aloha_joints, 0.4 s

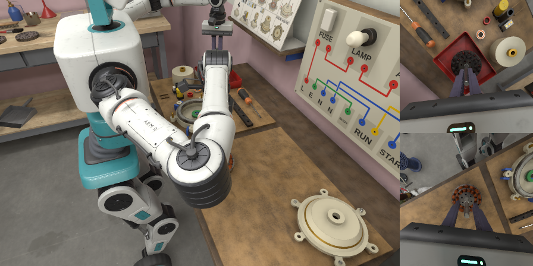R joints 107 75 -94 140 -78 95 -78, 287 -272 122, 0 0 -100, 59 81 0, 40. L joints 98 42 -91 88 96 -95 -76, 516 238 125, 0 0 -100, -85 52 0, 13. Torso joints 361. Base. Camera 68 -761 649, 25 70 -67, 94 -35 -2
[1.710, 0.741, -1.588, 1.528, 1.669, -1.651, -1.327, 0.10, 1.864, 1.311, -1.636, 2.449, -1.356, 1.654, -1.365, 0.31, 0.361, 0.000, 0.000, 0.000]

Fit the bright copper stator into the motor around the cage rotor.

[1.713, 0.743, -1.585, 1.533, 1.672, -1.655, -1.323, 0.00, 1.853, 1.324, -1.640, 2.459, -1.373, 1.642, -1.369, 0.31, 0.361, 0.000, 0.000, 0.000]
